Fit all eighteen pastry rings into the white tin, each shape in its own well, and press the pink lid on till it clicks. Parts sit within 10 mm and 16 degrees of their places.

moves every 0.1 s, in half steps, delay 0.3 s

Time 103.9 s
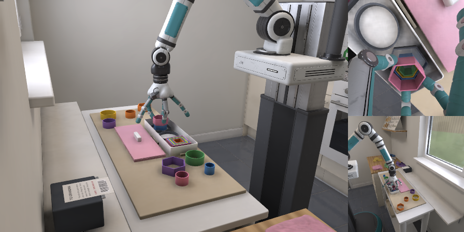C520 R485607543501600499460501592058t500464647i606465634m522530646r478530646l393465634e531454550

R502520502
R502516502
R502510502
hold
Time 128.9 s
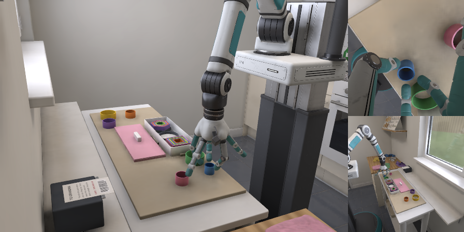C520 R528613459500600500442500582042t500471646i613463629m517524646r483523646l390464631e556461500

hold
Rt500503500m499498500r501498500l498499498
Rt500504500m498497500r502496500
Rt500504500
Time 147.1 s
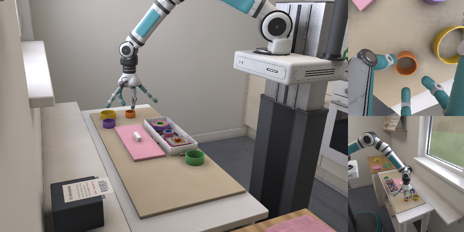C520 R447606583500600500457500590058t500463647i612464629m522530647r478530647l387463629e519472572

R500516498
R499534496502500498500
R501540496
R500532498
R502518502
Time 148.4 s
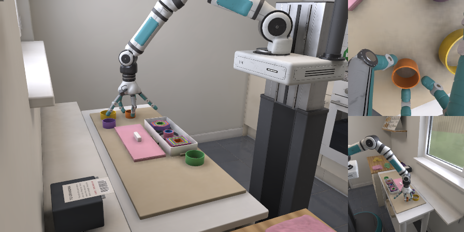C520 R447615582501600501457500590056t500464647i612464629m521529647r478530647l387463629e516478571

Rt500505500m496495500r503496500
Rt500501499m498498499r501499499
Rt500502499i498501502r501499499l502501502
R502494500l503501502
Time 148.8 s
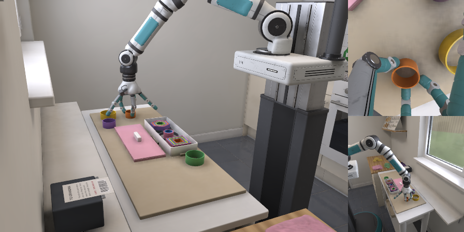C520 R447615582501600501457500590046t500469647i612464629m518525647r481526647l387463629e516478571

R502472500i497501503l503501503
R504446499i497501503l503501502
R515426484i497501503l503501503
R530422466500502500500
R547448445
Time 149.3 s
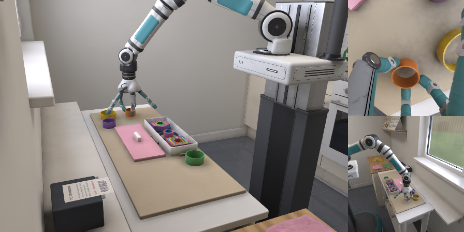C520 R447611582500600501457500590046t500469647i610464631m518524647r481525647l390464631e517476571

R560478426i499500501l499500499
R568494417
R570498416
R570498418498502500500i501500499
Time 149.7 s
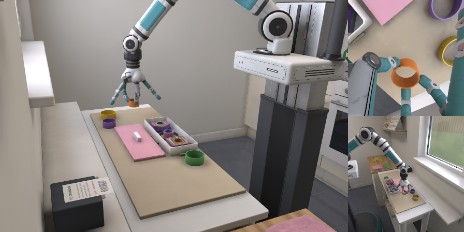C520 R454598573500600501458500591046t500469647i608465634m518524647r481525647l392465634e524463567

R569498420
R569498420
R568498417i499500500m499498499
R568498417
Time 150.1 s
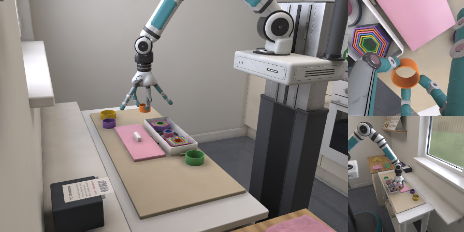C520 R468598555500600500459500591046t500469647i608465634m518524647r481525647l393466635e530455558

R567500419
R565504423
R559510432498502500500
R540518454
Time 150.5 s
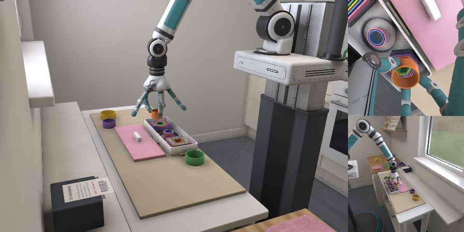C520 R481598539500600500459500591046t500469647i607465634m518524647r481525647l393466635e536450548

R522524475
R509518491
hold
hold
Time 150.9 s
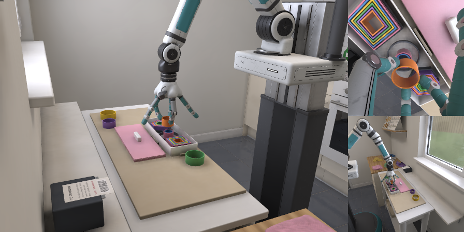C520 R493601523500600500459500591046t500469647i607465634m518524647r481525647l393466635e539448540

hold
hold
hold
R499500504
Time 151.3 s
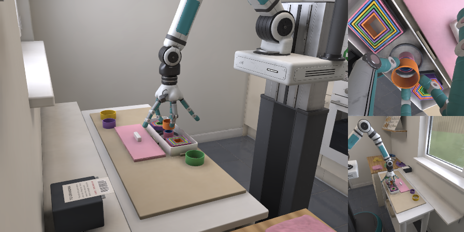C520 R494603523500600500460500591046t500469647i607465634m518524647r481525647l393466635e538450539

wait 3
R500504500500500498500
R500510498
R500512498500500498500
R502512500
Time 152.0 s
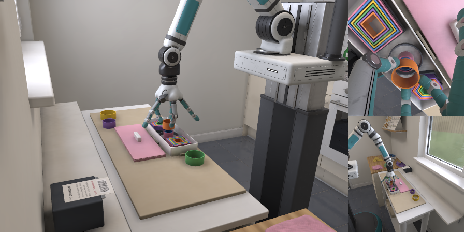C520 R493603523500600500459500591046t500469647i607465634m518524647r481525647l393466635e538450539

R502514502
R502516502
R502518502
R502518502
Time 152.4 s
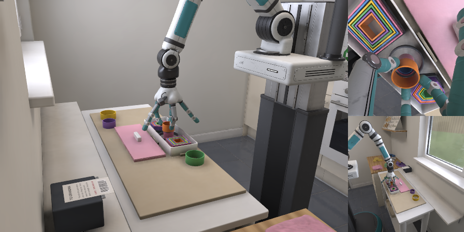C520 R493606522502600500460501591046t500469647i607465634m518524647r481525647l393466635e536452538

R500518502
R500518502
R500514502
R502510502
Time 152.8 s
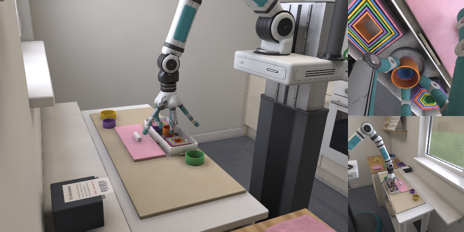C520 R494609522502600500459501591046t500469647i607465634m518524647r481525647l393466635e533455537

hold
hold
hold
Rt500501500m499499500r500499500l499499499
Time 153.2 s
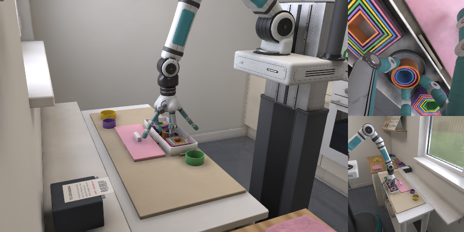C520 R493613522502600500459501591046t500469647i607465634m518524647r481525647l393466635e531458537

Rt500501500m500499500r500499500l499500500
Rt500499500m500501500r500501500
Rm501501500r500501500
Rt500499500r499502500l501500501
Rt500498500m501501500l500499500
